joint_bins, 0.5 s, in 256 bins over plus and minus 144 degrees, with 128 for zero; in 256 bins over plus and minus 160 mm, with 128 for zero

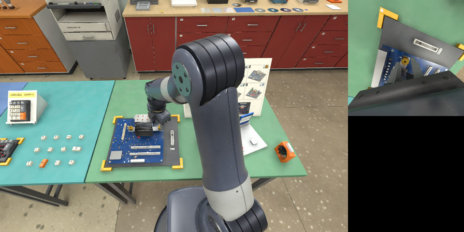R joints -29 38 91 1 51 79, 445 220 70, -2 0 -100, -77 -64 1, 29. Torso joints 510. Base. Head 0 52. Camera 17 154 688, 62 0 -79, 0 -100 0

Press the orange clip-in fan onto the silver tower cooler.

135 118 136 123 124 128 200 128 128 128 128 128 128
